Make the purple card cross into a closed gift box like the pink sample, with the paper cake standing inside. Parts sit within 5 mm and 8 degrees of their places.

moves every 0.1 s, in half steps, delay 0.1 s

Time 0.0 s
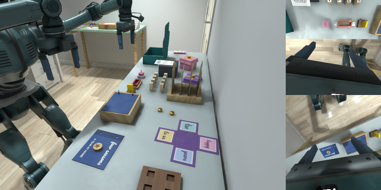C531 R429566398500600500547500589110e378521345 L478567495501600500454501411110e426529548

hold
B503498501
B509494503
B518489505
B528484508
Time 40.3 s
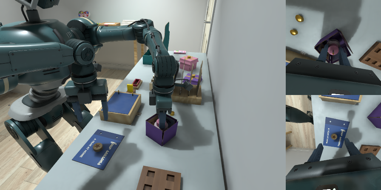C531 R460590361500600500600500506070e410525306 L515606373500600500498500400032e502539447

L500528500
L500520500
L500512500
hold
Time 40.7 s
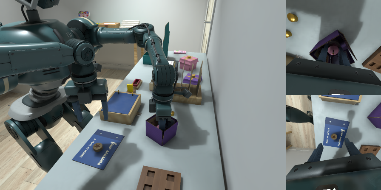C531 R460590361500600500600500506070e410525306 L515612373500600500498500400032e502543446

hold
L500502500500498500506
hold
L500500502500500500500
hold
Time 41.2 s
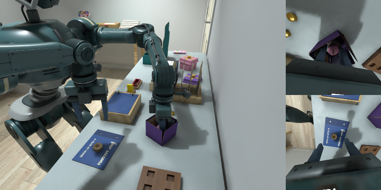C531 R460590361500600500600500506070e410525306 L515613373500600500499500400038e502543446

L502488500
L500472498
L500456500
L500442500
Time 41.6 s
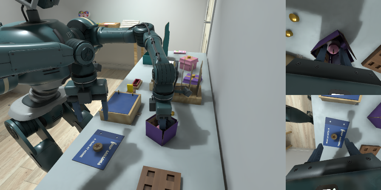C531 R460590361500600500600500506070e410525306 L515610373500600500498500400038e502542447

L500442500
L500452498e494470500
L500470498
L500488500
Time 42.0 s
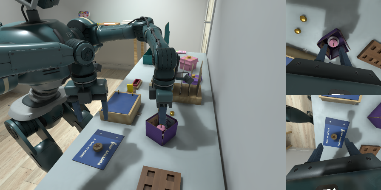C531 R460590361500600500600500506070e410525306 L515598373500600500499500400038e502536447

hold
hold
hold
L504472508500502500495
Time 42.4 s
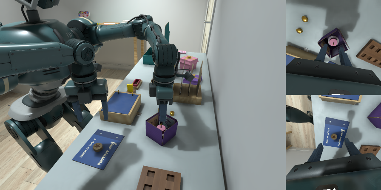C531 R460590361500600500600500506070e410525306 L515596373500600500498500400038e502535447

L508442516500504500500
L510418520500506500500
L511408526500508500500
L519406534500510500500e493452530
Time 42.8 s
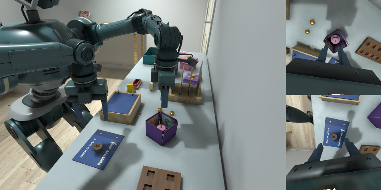C531 R460590361500600500600500506070e410525306 L517582377500600500495500400033e501530450

L523414546500510500500
L531428563500508500500
L538450577500508502500
L546474587500510502500
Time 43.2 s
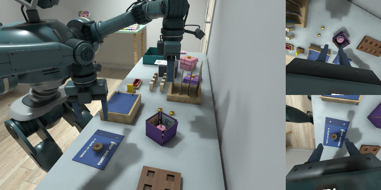C531 R460590361500600500600500506070e410525306 L523565389501600500488500401033e501522459

L546490591500508500500
L546498595502508500500e504502574
L548500595502508500500e501502570
L546500593500508500500e499508566
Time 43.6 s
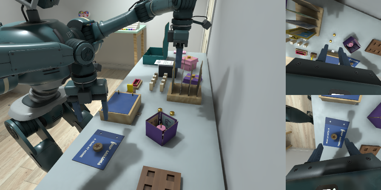C531 R460590361500600500600500506070e410525306 L533562409500600500481500402033e503522475

L546502593500508500500e497512564
L546500593502508500500e495512558
L546500593502506500500e493510552
L546502593500506500500e491510548
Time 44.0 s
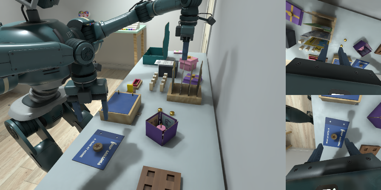C531 R460590361501600500600499506070e410525306 L545562432500600500474500403033e502525492

L548500593500508500500
L548500593500508500500
L546502593500508500500
L546502593502508500500
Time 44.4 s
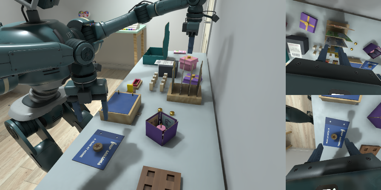C531 R460590361500600500600500506070e410525306 L555562451500600499469499405033e501527499

L546502591502508498500e494502518
L544514589500508498500e498506516
L542528587500508500500e498512512
L538552577500510500500
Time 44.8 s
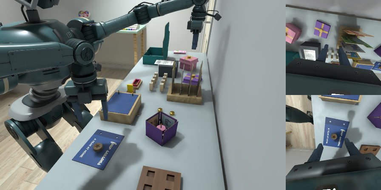C531 R460590361501600500600499506070e410525306 L565564471500600499463499407033e500529503

L531572561502510500500
L521588542502508498500
L515596530500508498500
L512600524500508500500
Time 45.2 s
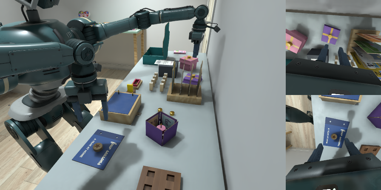C531 R460590361500600500600500506070e410525306 L572584484500600500456500410033e500538507

L510596522500508500500
L508582518500506498500
L508562514500504498500e502518500
L504534506
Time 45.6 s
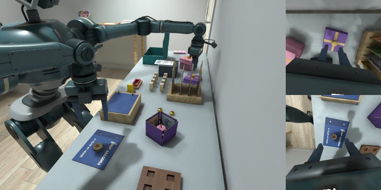C531 R460590361500600500600500506070e410525306 L573601487500600500452500412033e501544508

L500510500500502500500
L500500500
hold
hold
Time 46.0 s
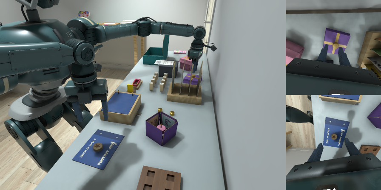C531 R460590361500600500600500506070e410525306 L574604488500600500451500413033e501545508

L498512492
L496526488
L496532492
L498528496
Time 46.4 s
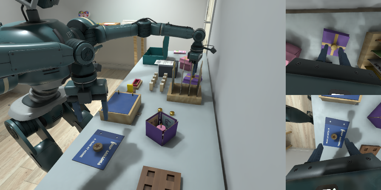C531 R460590361500600500600500506070e410525306 L573608486500600500451500413033e501546507

L500516500
L500506500
hold
L500500500500500500497
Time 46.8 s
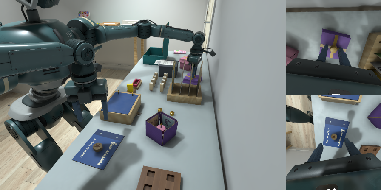C531 R460590361500600500600500506070e410525306 L573611486500600500451500413033e501548507

L500500500500500500496
hold
L500500500500500500497
hold
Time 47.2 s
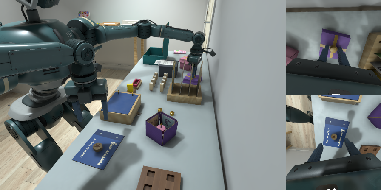C531 R460590361500600500600500506070e410525306 L573611486500600500451500413026e501548507

L500500500500500500497
hold
L500500500500500500497
hold
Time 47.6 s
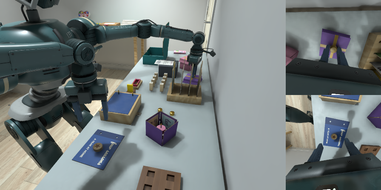C531 R460590361500600500600500506070e410525306 L573611486500600500451500413021e501548507

L500500500500500500497
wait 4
L500468500
L500436500500502500500
L500414500500504500500
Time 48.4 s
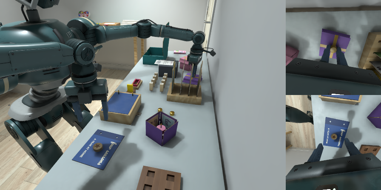C531 R460590361500600500600500506070e410525306 L573608486500600500451500413021e501547508

L500402498500504500500
L500396498500504500500e500456488
L500398500500504500500e504454480
L500396498500504500500e503454474
